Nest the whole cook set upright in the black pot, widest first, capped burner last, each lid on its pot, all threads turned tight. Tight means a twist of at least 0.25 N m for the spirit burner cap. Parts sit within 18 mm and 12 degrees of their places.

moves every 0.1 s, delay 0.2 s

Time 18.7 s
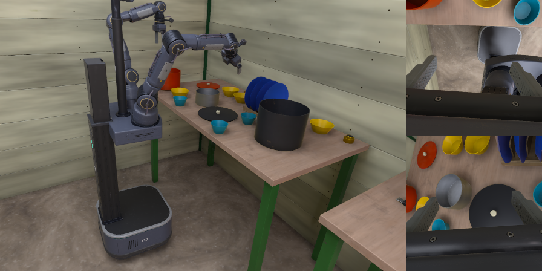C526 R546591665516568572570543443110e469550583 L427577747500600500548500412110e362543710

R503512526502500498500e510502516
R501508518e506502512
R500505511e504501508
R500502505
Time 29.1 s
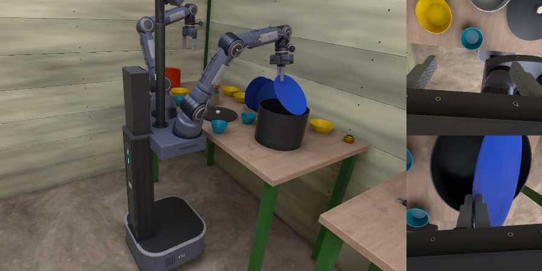C526 R604594606511598485568481429003e532547574 L478577718500600500555500416110e417543677

R499550500
R499548499
R500545498
R501540497500500500500
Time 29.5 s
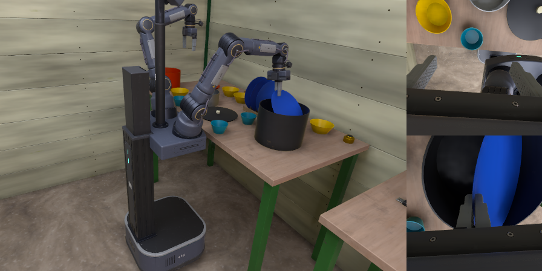C526 R604615606511598485568481429003e532547572 L478577718500600500555500416110e417543677

R502535497
R502527497
R500520497
R499512498
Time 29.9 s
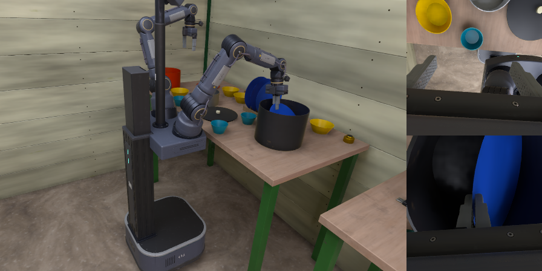C526 R605632605511598485568482429003e536549574 L478577718500600500555500416110e417543677

R499506499
hold
hold
hold
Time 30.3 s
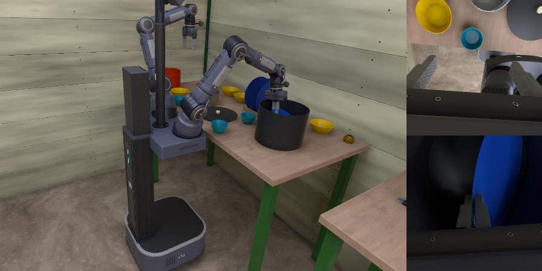C526 R605638605512598484568481429003e538550575 L478577718500600500555500416110e417543677

R500500499502500500540
R502500498503500499540
R504499495502500499540
R507498492501499500540
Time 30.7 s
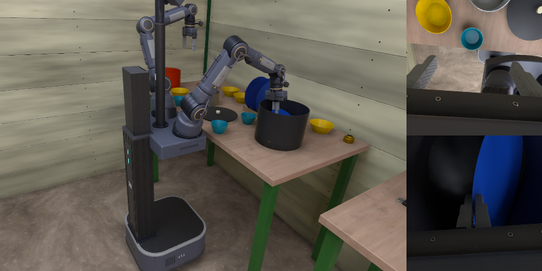C526 R606638604512598485568481429003e537550575 L478577718500600500555500416110e417543677

R509499490501499500540
R508501490501500500540
R504503494501501500535
R499505500501500501500
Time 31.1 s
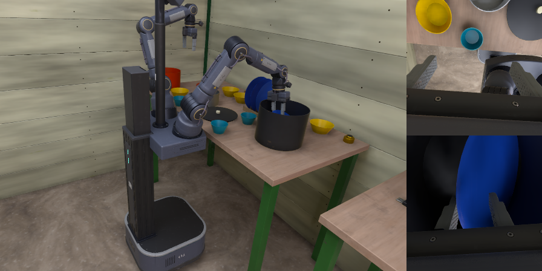C526 R609638601513598486568481429050e538551574 L478577718500600500555500416110e417543677

R495509504502500502500
R493513506503500503500
R492515506504500504500
R492517507505500505500
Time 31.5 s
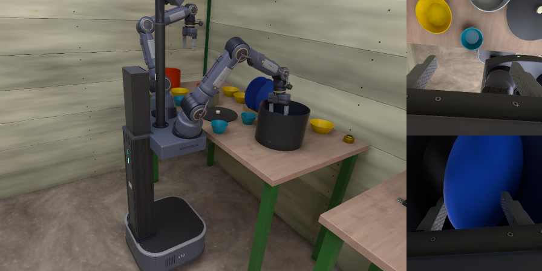C526 R609641602511599489568484429078e539551574 L478577718500600500555500416110e417543677

R492517506506500505500
R492517507506500505500
R492517506505500505500
R493518506505500505500
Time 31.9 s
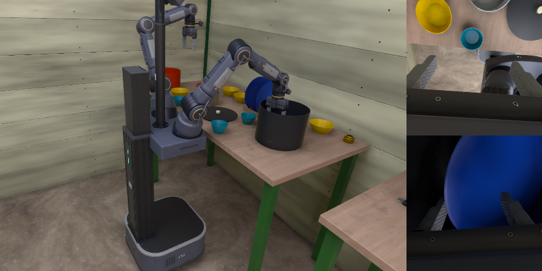C526 R606649605504600496569495428078e542553574 L478577718500600500555500416110e417543677

R494516505505500504500
R495514504504500504500
R496506502503500503500
R498498501
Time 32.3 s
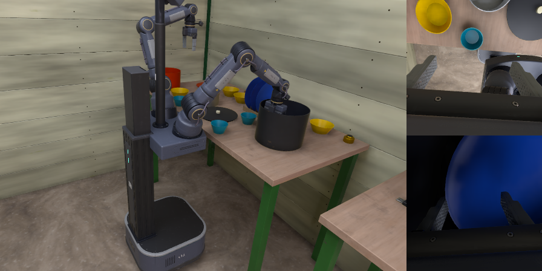C526 R603656607497600503569504428078e546556574 L478577718500600500555500416110e417543677

R499488500501500500500
R499481499
R500481499
R500487499
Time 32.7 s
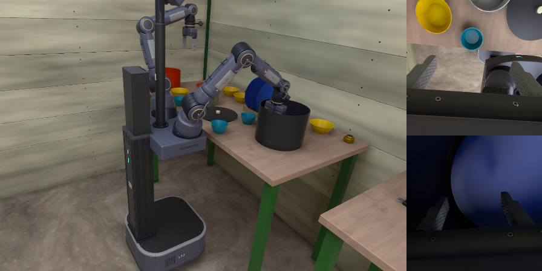C526 R603654608495600505569507428078e546556573 L478577718500600500555500416110e417543677

hold
R499497499
hold
hold
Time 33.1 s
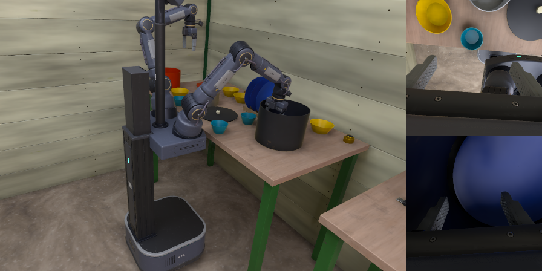C526 R603650607495600505569507428078e544555572 L478577718500600500555500416110e417543677

R499496500500500500460
R500491500500500500460
R500481500500500500460
R499471499
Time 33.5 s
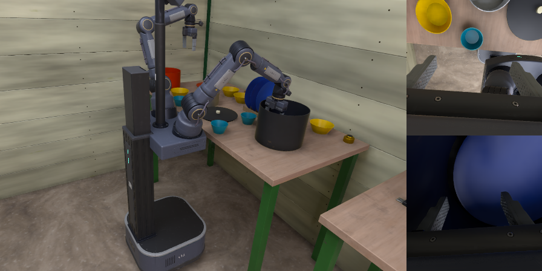C526 R603649607495600505569507428078e544555572 L478577718500600500555500416110e417543677

R499460499500500500462
R499453499
R499451501
R499450503501500500500
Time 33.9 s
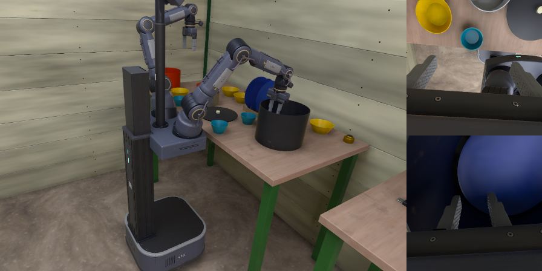C526 R603636607495600505569507428038e541552570 L478577718500600500555500416110e417543677

R498452511504500499500
R497455522508500498500
R495464538514500496500
R495471552519500495500
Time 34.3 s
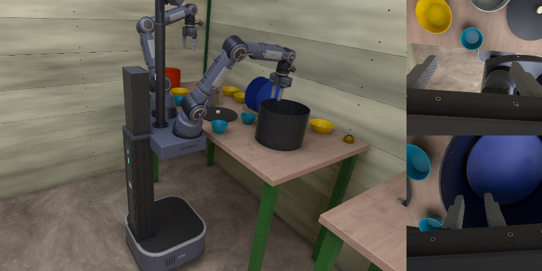C526 R603615611496600509569509428030e536550569 L478577718500600500555500416110e417543677

R494479562522500494500
R493486565523500493500
R493492567524500493500
R493497567525500493500
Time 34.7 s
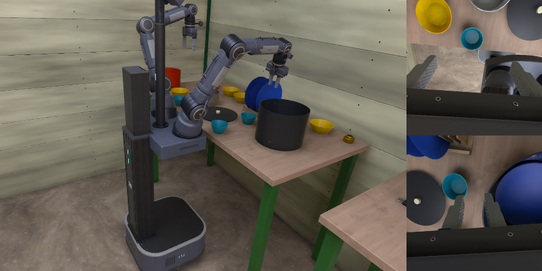C526 R601604633503594535570523433030e534548569 L478577718500600500555500416110e417543677

R494505563524500494500
R494512558523500494500
R495523547518501495500
R496529531513501496500
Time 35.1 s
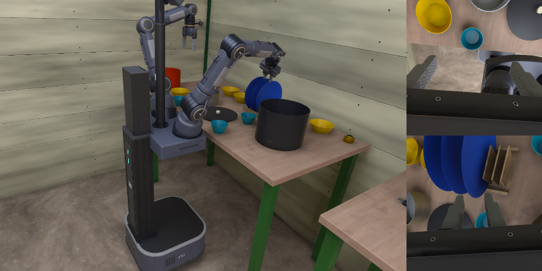C526 R599604661512576564573537443030e534549570 L478577718500600500555500416110e417543677

R497527517
R499520505503500499500
R499511500
hold
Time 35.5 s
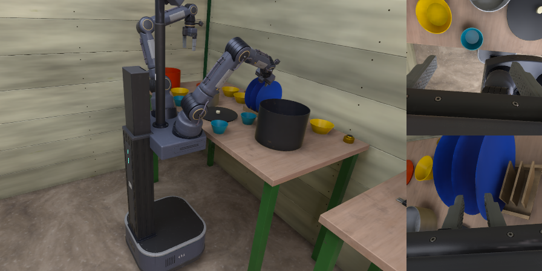C526 R598614673515564575575542449030e540552572 L478577718500600500555500416110e417543677

hold
hold
R500502502
R501505506
R502510512
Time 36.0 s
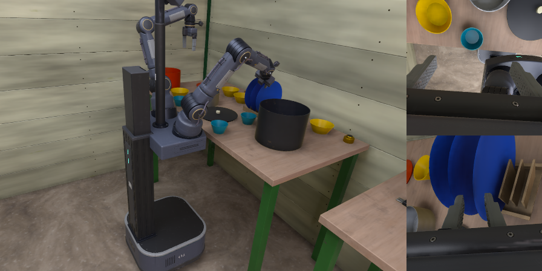C526 R598616673515564575575542449030e541553572 L478577718500600500555500416110e417543677

R503513517
R502515518
R502513515
R502508509
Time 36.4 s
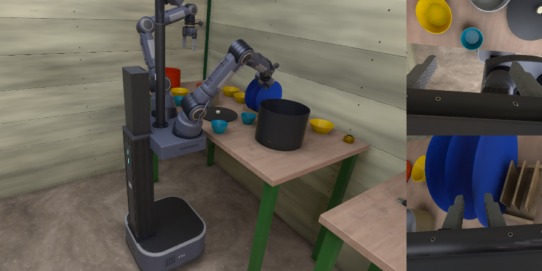C526 R599620677515564575575542449030e544555576 L478577718500600500555500416110e417543677

R500504505
hold
hold
hold
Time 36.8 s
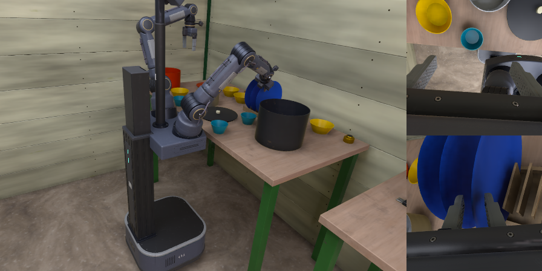C526 R600625682515564575575542449030e547557580 L478577718500600500555500416110e416543677

R500499499500500500470
hold
hold
hold
hold
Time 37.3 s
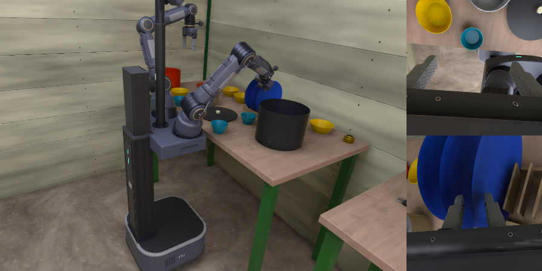C526 R600625682515564575575542449030e548557580 L478577718500600500555500416110e416543677

hold
hold
hold
R498498500
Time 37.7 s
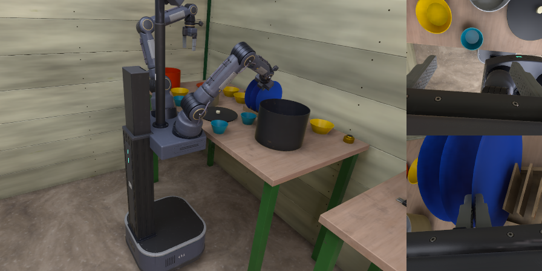C526 R600625682516564575575542449003e547557580 L478577718500600500555500416110e417543677

R498494500
R498484500
R499472500
R499461500
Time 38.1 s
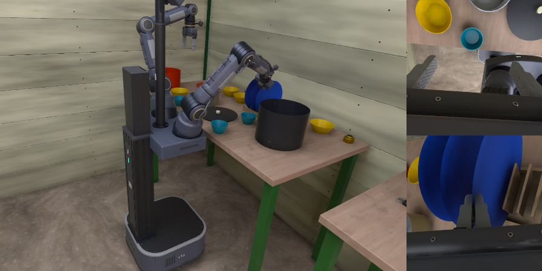C526 R600623682515565575575542449003e547557580 L478577718500600500555500416110e417543677

R499452500
R499447500
R499446499
R500447492498500500500
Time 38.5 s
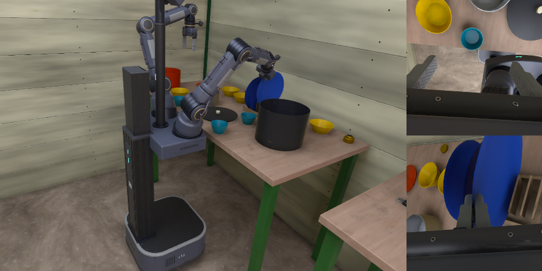C526 R600607682515565575575542449003e542553580 L478577718500600500555500416110e416543677

R501447482494501500500
R502454468489501500500
R503463452483502500500
R504472439478502501500
